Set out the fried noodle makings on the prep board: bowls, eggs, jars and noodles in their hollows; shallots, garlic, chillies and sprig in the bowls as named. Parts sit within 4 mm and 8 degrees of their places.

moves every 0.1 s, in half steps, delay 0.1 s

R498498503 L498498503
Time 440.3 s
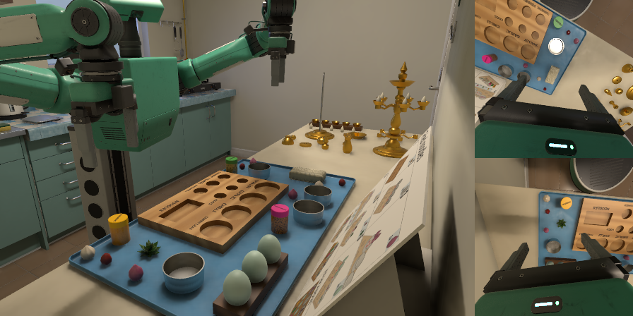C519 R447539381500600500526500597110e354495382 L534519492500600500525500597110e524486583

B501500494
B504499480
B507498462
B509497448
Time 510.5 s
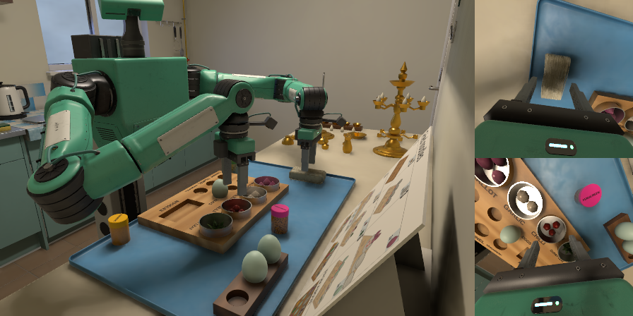C519 R501573416499600500550500413062e425552376 L559585488501600499454500411070e550532581

R537498398
R538498399
R538500399
R537502405
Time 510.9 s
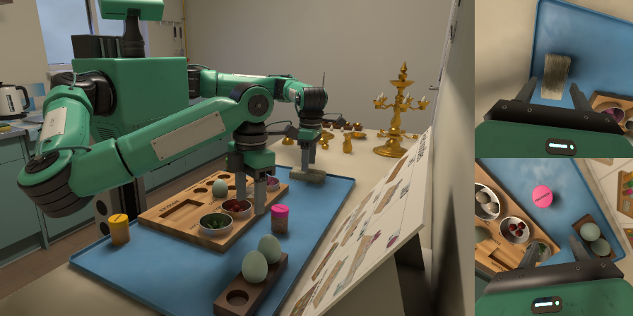C519 R510573393499600500550501413062e424548374 L559585488501600499454500411070e550532581

R530504418
R520504445
R510504473
hold
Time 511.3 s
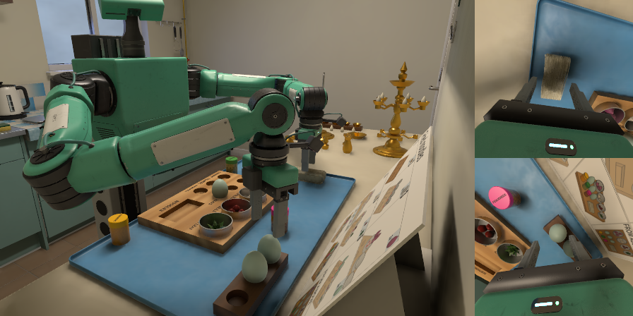C519 R517574376500600501550501413062e427545374 L559585487501600499454500411070e550532581

hold
R500498503
hold
hold
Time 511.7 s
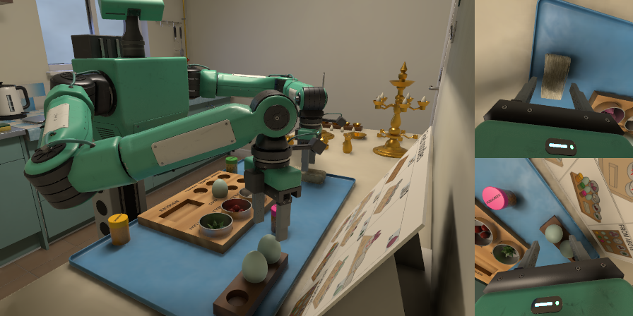C519 R517575375500600500550500413062e427544375 L559585488501600499454500411070e550532581

hold
R499506502
R497528500501502498500
R498546499
R498552499
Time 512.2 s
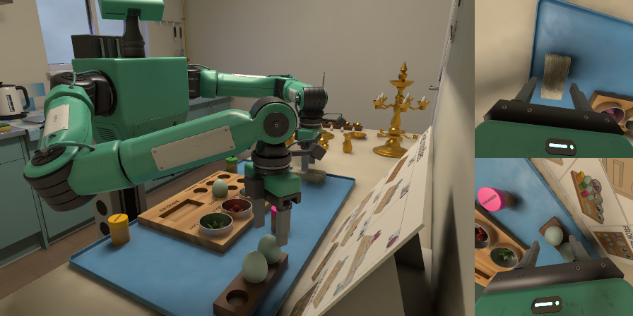C519 R517579375501600500549500413062e427546375 L559585488501600499454500411070e550532581

R499546502
R498534503
R499518502
R499506502
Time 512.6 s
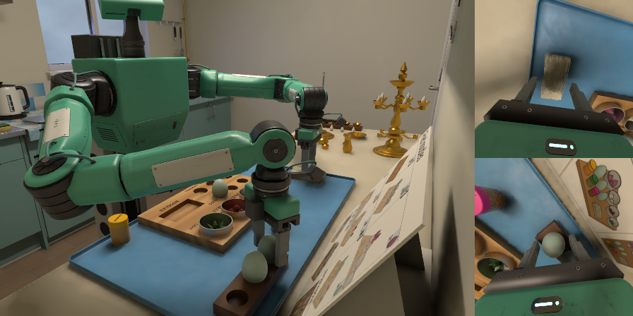C519 R517588375500600500549500413062e426550375 L559585488501600499454500411070e550532581

R499500502498500499480
hold
hold
hold
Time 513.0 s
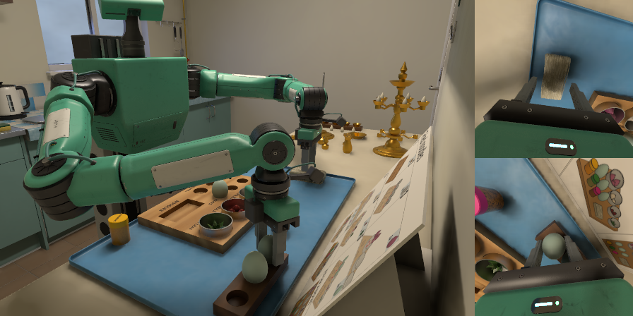C519 R518589375501600500549499413044e425550375 L559585488501600499454500411070e550532581

R499492502
R499482502500500500497
R496460505
R496428512
R492410529
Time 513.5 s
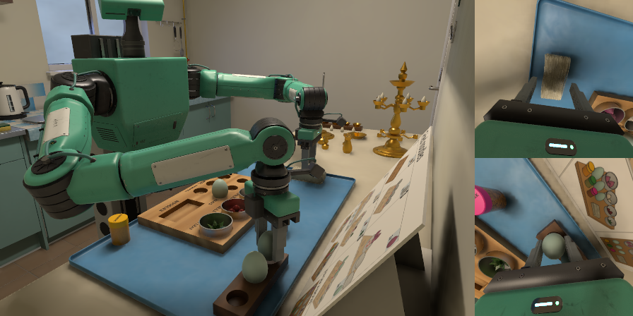C519 R517585375501600500549499413044e426549375 L559585487501600499454500411070e550532581

R486424557
R481452580
R478478595
R478494602
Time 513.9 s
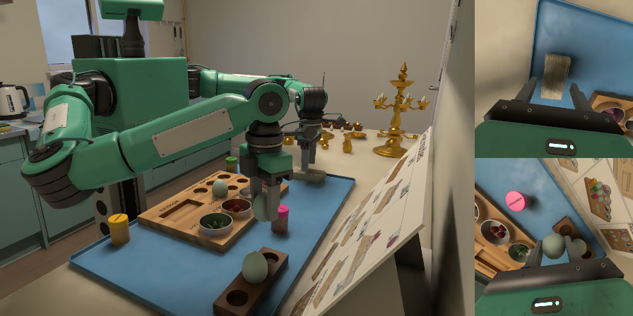C519 R515570386501600499549499413044e427544374 L559585488501600499454500411070e550532581

R475500606
R475500606
R475500606
R476498604
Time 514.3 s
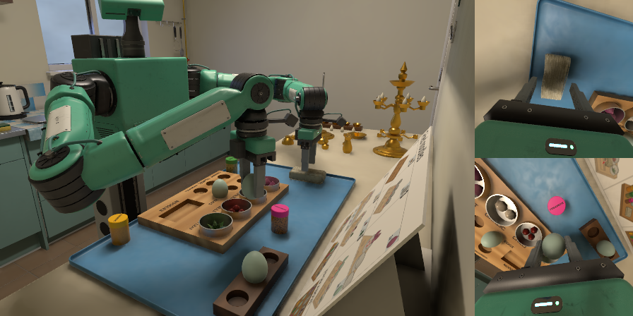C519 R510569408501600499549499413044e429547376 L559585488501600499454500411070e550532581

R477498607
R477500607
R476500604
R475498606
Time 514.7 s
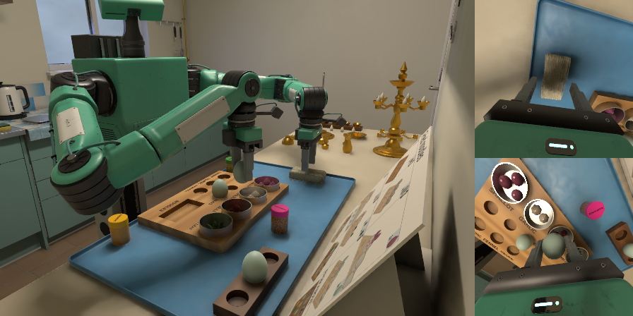C519 R505569430501600499549499413044e435550380 L559585488501600499454500411070e550532581

R475498603
R479504594
R483516574
R488534551
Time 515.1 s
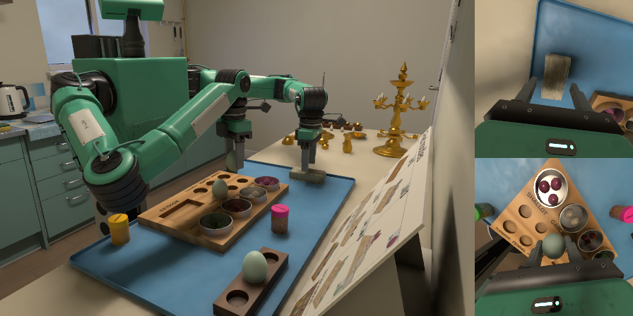C519 R500570452501600499549499413044e445553388 L559585488501600499454500411070e550532581

R492556524
R494562508
R497544500
R497524500
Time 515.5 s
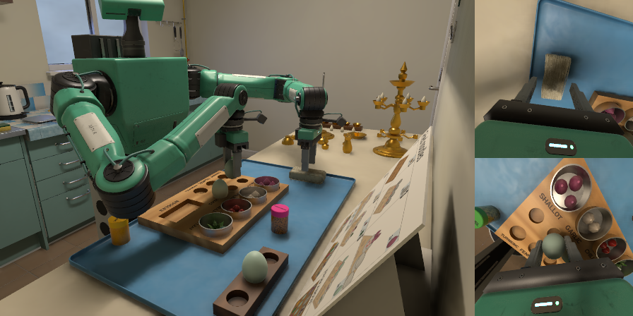C519 R498580459501600499549499413044e446559391 L559585488501600499454500411070e550532581

R500508500
hold
R497498500
hold
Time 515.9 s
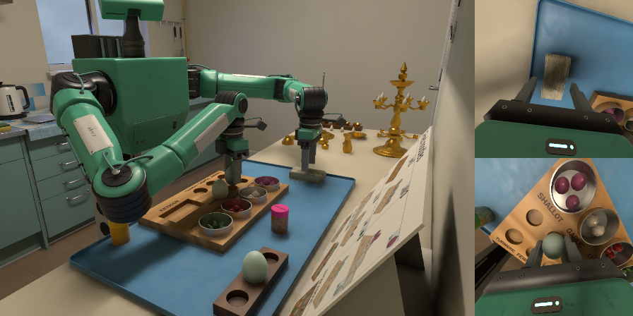C519 R498584459501600500549499413044e445561390 L559585488501600499454500411070e550532581

hold
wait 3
R496502499502500501500
R496506499
R496510499
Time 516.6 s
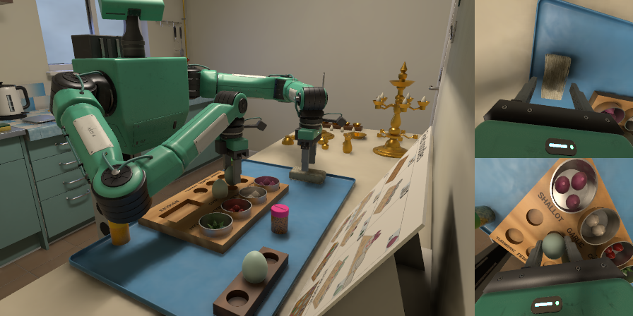C519 R498584459500600500549500413044e444561390 L559585488501600499454500411070e550532581

R497514500
R497514500
R497510500
R499506502
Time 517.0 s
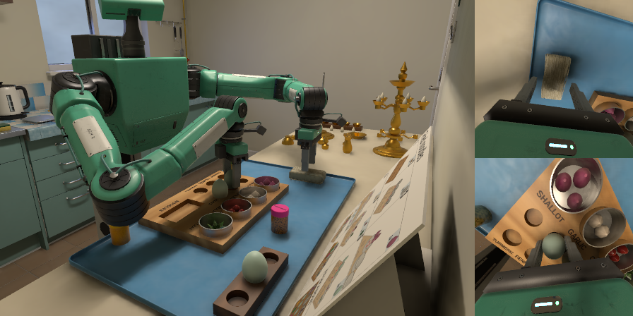C519 R498587459500600500549500413044e443563390 L559585488501600499454500411070e550532581

hold
R498498499500500500509
hold
hold
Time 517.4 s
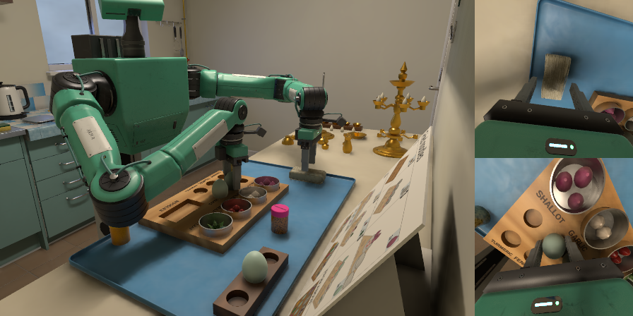C519 R498588459500600500549500413053e443563390 L559585488501600499454500411070e550532581

hold
R499494502
R499482502
R497462500
R497436500
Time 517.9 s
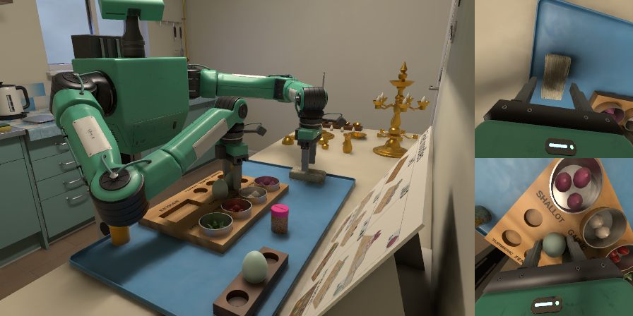C519 R498587458500600500549500413053e443562390 L559585488501600499454500411070e550532581

R498428496
R499448487
R502474467500500500509
R506492437
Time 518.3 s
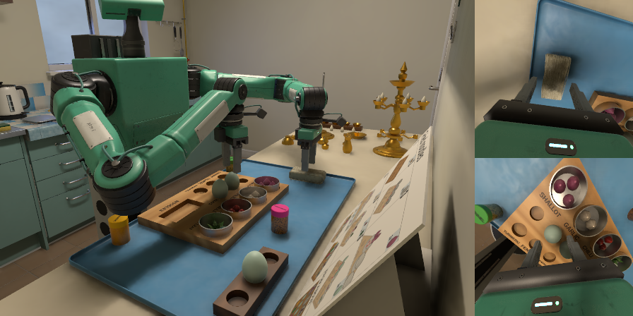C519 R498574457500600500549500413053e446556389 L559585488501600499454500411070e550532581

R509498410
R508500397
R508500394
R511500392
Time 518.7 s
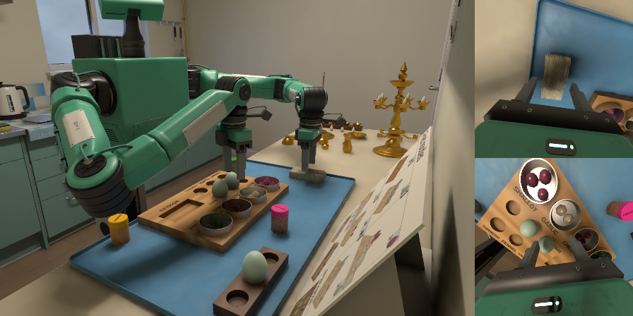C519 R500573440500600501549501413062e437553382 L559585488501600499454500411070e550532581

R511498392
R510498394
R509498393
R510498394
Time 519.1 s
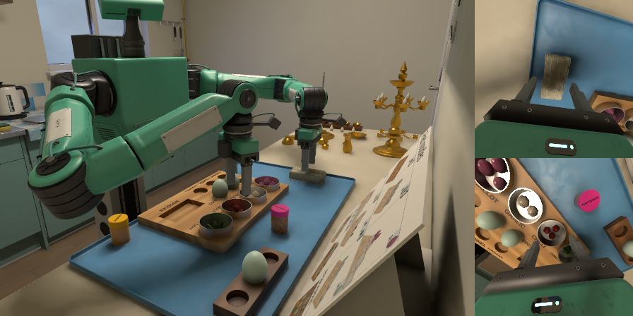C519 R503573416500600501549501413062e426550375 L559585488501600499454500411070e550532581

R510498394
R511500392
R511500397
R510498394
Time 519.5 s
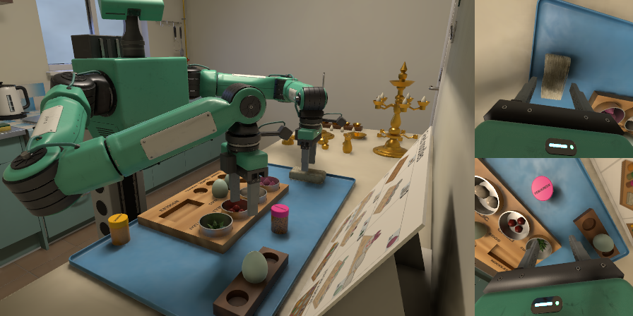C519 R506574393500600501549501413062e419546372 L559585488501600499454500411070e550532581

R509498395
R510502401
R508506417
R506506445
